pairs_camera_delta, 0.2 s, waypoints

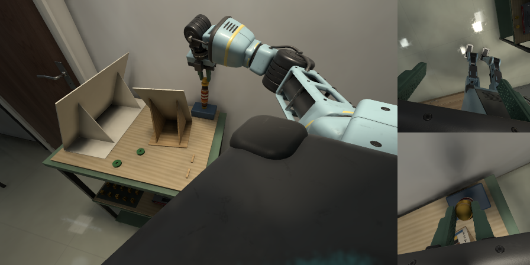R 28 -240 715, 15 43 89, 90 31 -30, 25. L -311 198 41, 0 70 71, 70 -51 50, 110. Base. Head -46 46. Camera 556, 0 -70 -71

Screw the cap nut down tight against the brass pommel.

R: position x=+0 y=+1 z=+1 rotation rx=+0.0 ry=+20.4 rz=+21.4 grip=-10 | L: position x=+0 y=+0 z=+0
